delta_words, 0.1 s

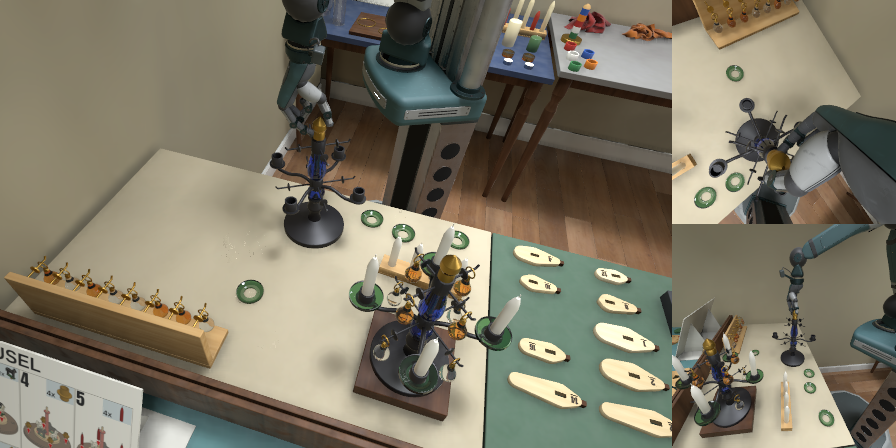R 2 489 714, 60 80 -4, -80 60 4, 17, tips 15 24 124, 16 67 125, 6 45 63. Base. Camera 785, 6 73 68, 100 -8 0

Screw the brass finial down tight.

R away 2 cw 29 close 15t501512497i501489497m500500500 B500500500
